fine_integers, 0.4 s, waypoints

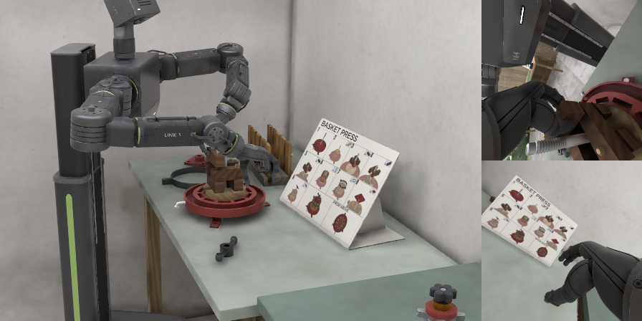R 491 -330 229, 20 19 -96, 89 38 26, 59, tips 12 4 105, 20 75 105, 6 75 106, -9 34 55, -18 33 50. L 317 10 190, 16 -39 -91, 92 40 -1, 22, tips 12 -22 104, 20 -57 105, 5 -57 105, -8 -36 47, -18 -35 42. Base. Camera 625 -2110 847, -10 95 -31, 99 11 1
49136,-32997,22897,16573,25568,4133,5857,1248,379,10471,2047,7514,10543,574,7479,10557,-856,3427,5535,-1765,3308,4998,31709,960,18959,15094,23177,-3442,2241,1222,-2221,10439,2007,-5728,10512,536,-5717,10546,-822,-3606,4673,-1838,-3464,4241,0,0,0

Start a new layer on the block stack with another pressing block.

49140,-33021,22884,16574,25565,4138,5876,1233,392,10472,2042,7496,10544,571,7497,10559,-863,3431,5467,-1811,3316,4949,31685,934,17849,15138,23133,-3491,796,1509,-4614,9558,1825,-4550,10141,440,-4447,10052,-832,-3576,4695,-1811,-3466,4243,-2,0,0
